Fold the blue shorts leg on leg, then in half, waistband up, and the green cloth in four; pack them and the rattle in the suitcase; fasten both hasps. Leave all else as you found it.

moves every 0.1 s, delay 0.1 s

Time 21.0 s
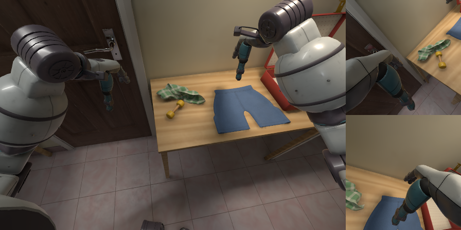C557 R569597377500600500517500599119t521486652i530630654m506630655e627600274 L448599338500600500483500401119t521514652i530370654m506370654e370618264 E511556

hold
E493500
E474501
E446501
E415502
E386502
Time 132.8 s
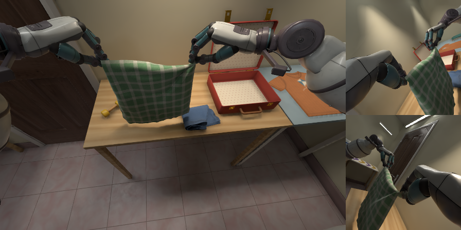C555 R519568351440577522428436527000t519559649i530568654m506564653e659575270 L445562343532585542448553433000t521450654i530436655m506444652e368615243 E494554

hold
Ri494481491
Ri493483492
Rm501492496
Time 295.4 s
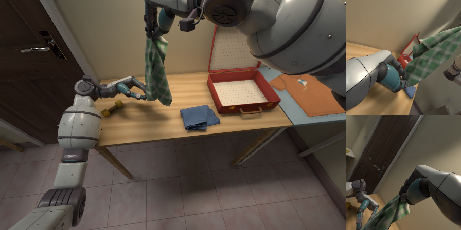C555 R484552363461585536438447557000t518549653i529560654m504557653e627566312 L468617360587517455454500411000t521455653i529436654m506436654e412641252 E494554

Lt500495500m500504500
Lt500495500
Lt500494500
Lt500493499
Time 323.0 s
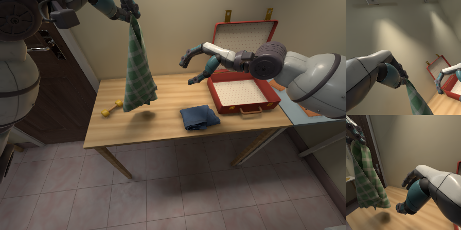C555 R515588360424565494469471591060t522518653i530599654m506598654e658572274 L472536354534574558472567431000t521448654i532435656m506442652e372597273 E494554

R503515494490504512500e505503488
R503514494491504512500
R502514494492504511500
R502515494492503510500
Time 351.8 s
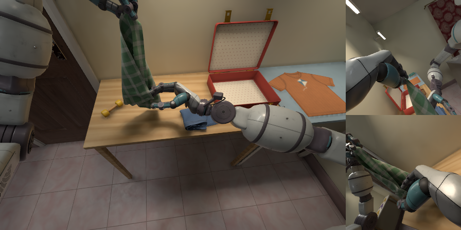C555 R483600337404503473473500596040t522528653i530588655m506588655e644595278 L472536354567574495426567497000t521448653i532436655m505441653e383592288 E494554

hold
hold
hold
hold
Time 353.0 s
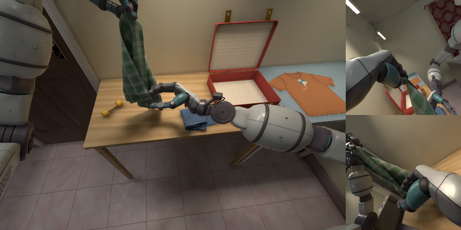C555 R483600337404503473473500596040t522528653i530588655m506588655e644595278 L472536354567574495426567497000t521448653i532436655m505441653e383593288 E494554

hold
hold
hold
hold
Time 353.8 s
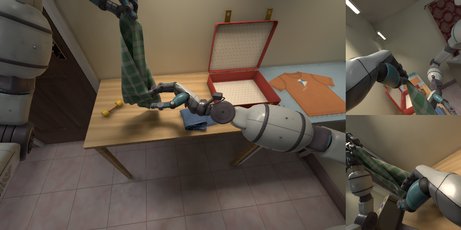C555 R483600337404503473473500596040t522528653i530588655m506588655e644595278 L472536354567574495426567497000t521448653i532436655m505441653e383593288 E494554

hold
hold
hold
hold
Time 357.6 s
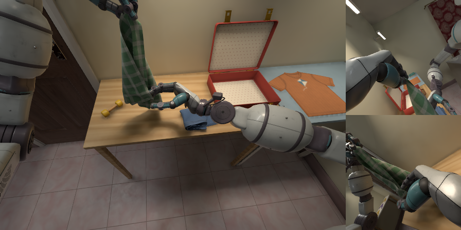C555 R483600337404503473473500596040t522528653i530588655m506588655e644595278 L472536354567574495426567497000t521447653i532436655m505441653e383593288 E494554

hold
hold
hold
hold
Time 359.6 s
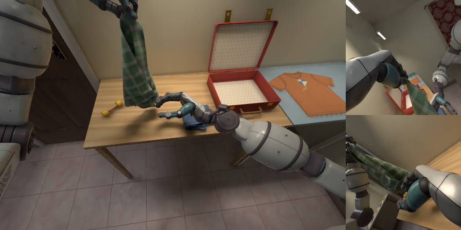C555 R489612334404503473473500596040t522528653i530588655m506588655e641614258 L472536354567574495426567497000t521447653i532436655m505441653e383593288 E494554

R484505495
R483502499
R484500503
R488500507
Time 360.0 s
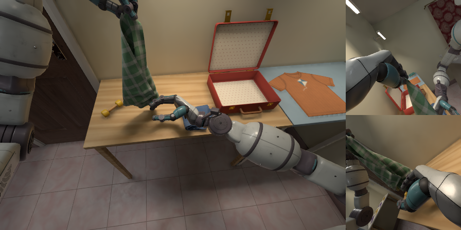C555 R482613333404503473473500596040t522528653i530588655m506588655e638613264 L472536354567574495426567497000t521447653i532436655m505441653e383592288 E494554

R492500509
R495500511
R497499514
R499499513
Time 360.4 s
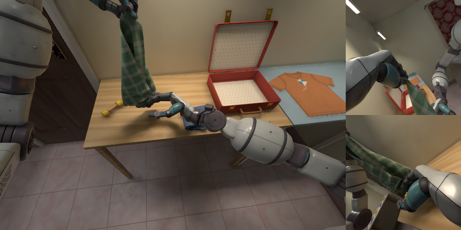C555 R479613338404503473473500596040t522528653i530588655m506588655e635614269 L472536354567574495426567497000t521447653i532436655m505441653e383593288 E494554

R499499512
R500500511
R500499509
R500498508
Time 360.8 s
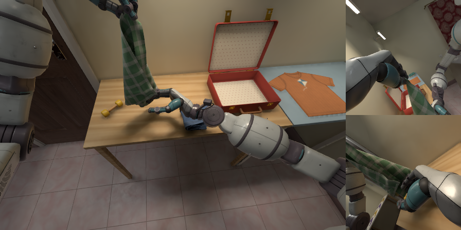C555 R479612342404503472472500596040t522528653i530588655m506588655e633615270 L472536354567574495426567497000t521447653i532436655m505441653e383593288 E494554

R500498507
R500500504
hold
hold
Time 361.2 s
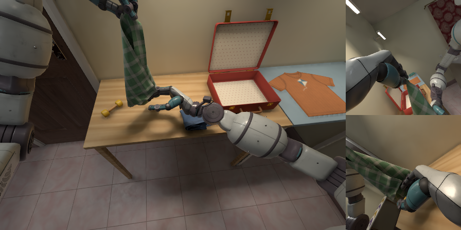C555 R479612344404503473473500596040t522528653i530588655m506588655e632615271 L472536354567574495426567497000t521447653i532436655m505441653e383593287 E494554

hold
hold
hold
hold
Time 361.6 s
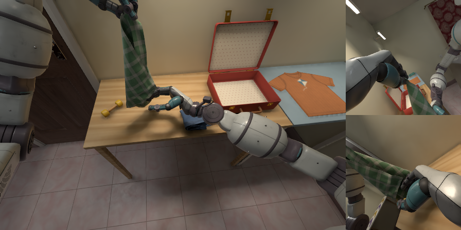C555 R479612344404503473473500596040t522528653i530588655m506588655e632615271 L472536354567574495426567497000t521447653i532436655m505441653e383593288 E494554

hold
hold
hold
hold
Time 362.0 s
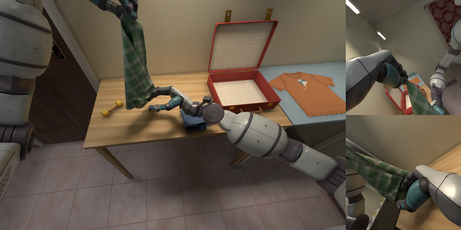C555 R479612344404503473473500596040t522528653i530588655m506588655e632615271 L472536354567574495426567497000t521447653i532436655m505441653e383593288 E494554

hold
hold
hold
hold
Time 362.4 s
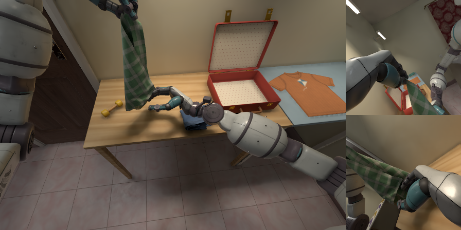C555 R479612344404503473473500596040t522528653i530588655m506588655e632615271 L472536354567574495426567497000t521447653i532436655m505441653e383593288 E494554

hold
hold
hold
hold
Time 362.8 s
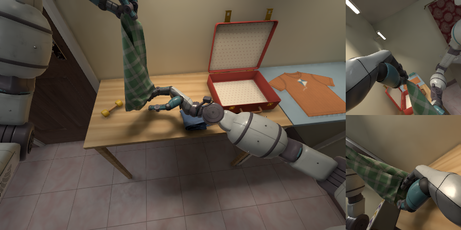C555 R479612344404503473473500596040t522528653i530588655m506588655e632615271 L472536354567574495426567497000t521447653i532436655m505441653e383593288 E494554

hold
hold
hold
hold
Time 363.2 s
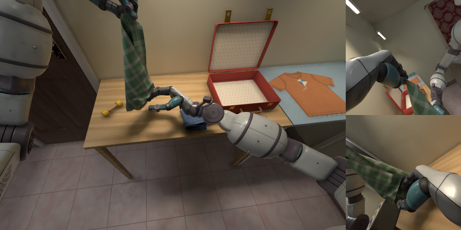C555 R479612344404503473473500596040t522528653i530588655m506588655e632615271 L472536354567574495426567497000t521447653i532436655m505441653e383593288 E494554

hold
hold
hold
hold
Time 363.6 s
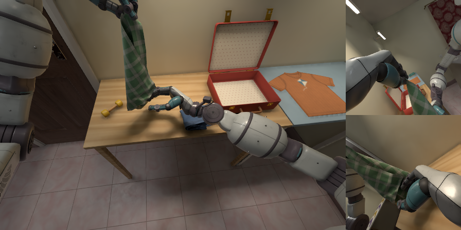C555 R479612344404503473473500596040t522528653i530588655m506588655e632615271 L472536354567574495426567497000t521447653i532436655m505441653e383593288 E494554

hold
hold
hold
hold
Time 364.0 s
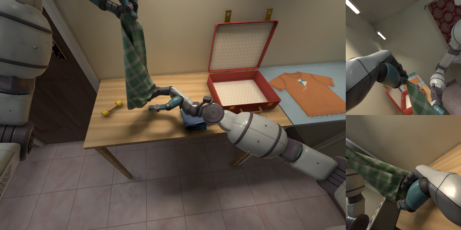C555 R479612344404503473473500596040t522528653i530588655m506588655e632615271 L472536354567574495426567497000t521447653i532436655m505441653e383593288 E494554

hold
hold
hold
hold
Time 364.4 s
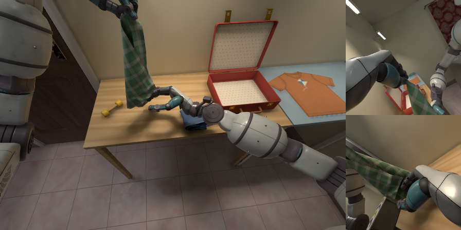C555 R479612344404503473473500596040t522528653i530588655m506588655e632615271 L472536354567574495426567497000t521447653i532436655m505441653e383593288 E494554

hold
hold
hold
hold
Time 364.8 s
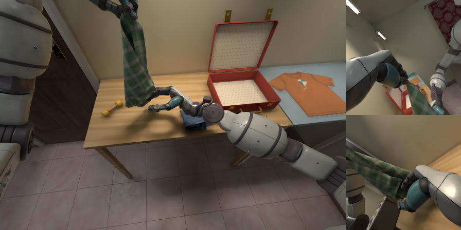C555 R479612344404503473473500596040t522528653i530588655m506588655e632615271 L472536354567574495426567497000t521447653i532436655m505441653e383593288 E494554

hold
hold
hold
hold
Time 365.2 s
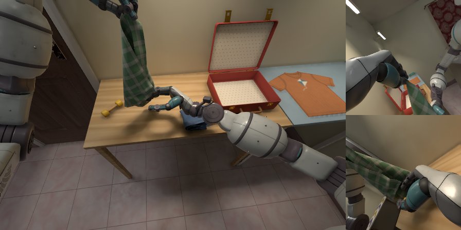C555 R479612344404503473473500596040t522528653i530588655m506588655e632615271 L472536354567574495426567497000t521447653i532436655m505441653e383593288 E494554

hold
hold
hold
hold
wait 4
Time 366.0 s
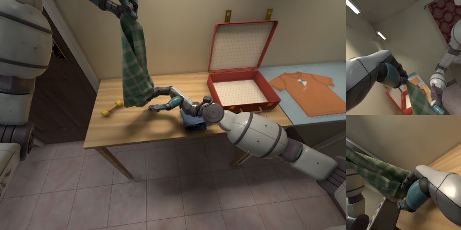C555 R479612344404503473473500596040t522528653i530588655m506588655e632615271 L472536354567574495426567497000t521447653i532436655m505441653e383593288 E494554

hold
hold
hold
hold
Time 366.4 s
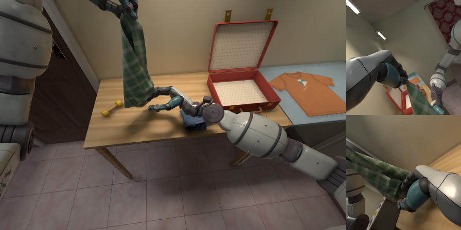C555 R479612344404503473473500596040t522528653i530588655m506588655e632615271 L472536354567574495426567497000t521447653i532436655m505441653e383593288 E494554

hold
hold
hold
hold
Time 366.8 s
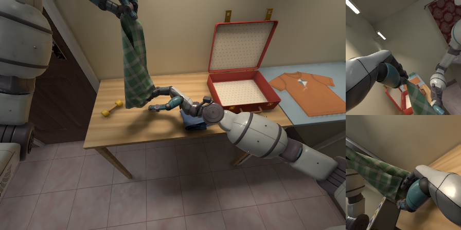C555 R479612344404503473473500596040t522528653i530588655m506588655e632615271 L472536354567574495426567497000t521447653i532436655m505441653e383593288 E494554

hold
hold
hold
hold
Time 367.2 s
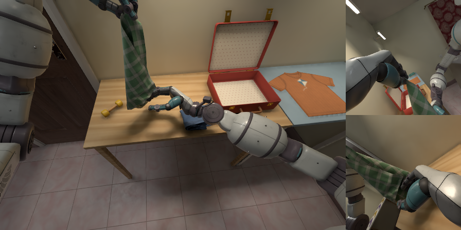C555 R479612344404503473473500596040t522528653i530588655m506588655e632615271 L472536354567574495426567497000t521447653i532436655m505441653e383593288 E494554

hold
hold
R500497501
R501494501
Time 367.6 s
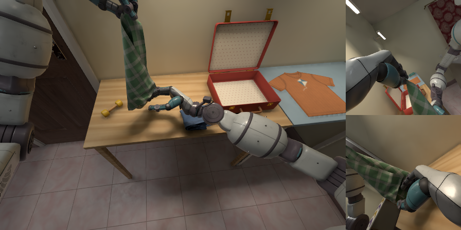C555 R479611344404503473473500596040t522528653i530588655m506588655e633615271 L472536354567574495426567497000t521447653i532436655m505441653e383593288 E494554

R501492501
R501491500
R501489500
R501489500
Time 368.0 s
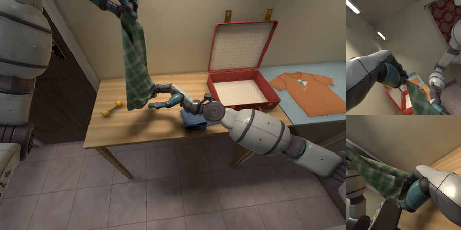C555 R479607345404503473473500596040t522528653i530588655m506588655e635610274 L472536354567574495426567497000t521447653i532436655m505441653e383593288 E494554

R502488501
R502489500
R503489499
R503490499
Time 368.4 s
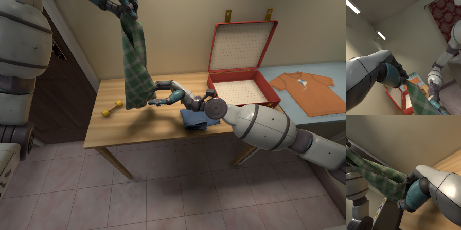C555 R480603345404503473473500596040t522528653i530588655m506588655e638604278 L472536354567574495426567497000t521447653i532436655m505441653e383593288 E494554

R502492499
R502493500
R501496500
hold
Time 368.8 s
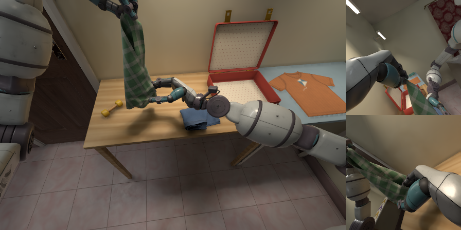C555 R481600344404503473473500596040t522528653i530588655m506588655e640600280 L472536354567574495426567497000t521447653i532436655m505441653e383593288 E494554

hold
hold
hold
hold
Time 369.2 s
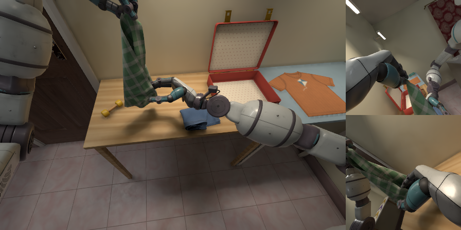C555 R481600344404503473473500596040t522528653i530588655m506588655e640600280 L472536354567574495426567497000t521447653i532436655m505441653e383593288 E494554

hold
hold
hold
hold
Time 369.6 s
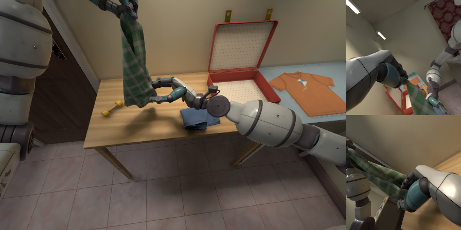C555 R481600344404503473473500596040t522528653i530588655m506588655e640600280 L472536354567574495426567497000t521447653i532436655m505441653e383593288 E494554

hold
hold
hold
hold
hold
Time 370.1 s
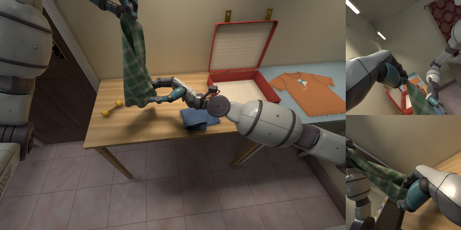C555 R481600344404503473473500596040t522528653i530588655m506588655e640600280 L472536354567574495426567497000t521447653i532436655m505441653e383593288 E494554

hold
hold
hold
hold
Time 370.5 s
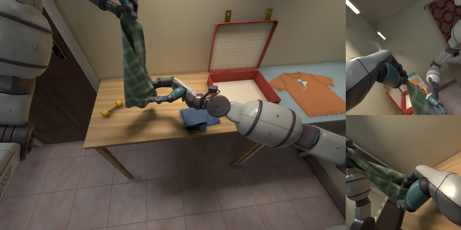C555 R481600344404503473473500596040t522528653i530588655m506588655e640600280 L472536354567574495426567497000t521447653i532436655m505441653e383593288 E494554

hold
hold
hold
hold
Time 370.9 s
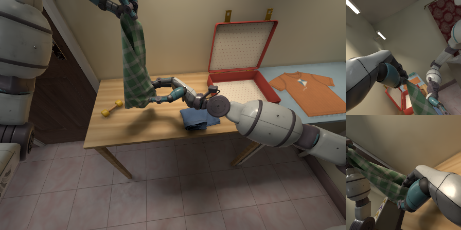C555 R481600344404503473473500596040t522528653i530588655m506588655e640600280 L472536354567574495426567497000t521447653i532436655m505441653e383593288 E494554

hold
hold
hold
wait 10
Rt500504500i500496500m500496500
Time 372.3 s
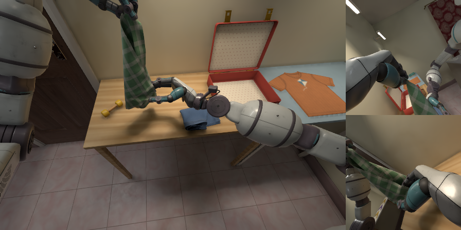C555 R481600344404503473473500596040t522528653i530588655m506588655e640600280 L472536354567574495426567497000t521447653i532436655m505441653e383593288 E494554

Rt500506500i500494500m500495500
R500500501i500494500m500495500
Rt500505500i500494500m500495500
Rt500504500i500494500m500495500
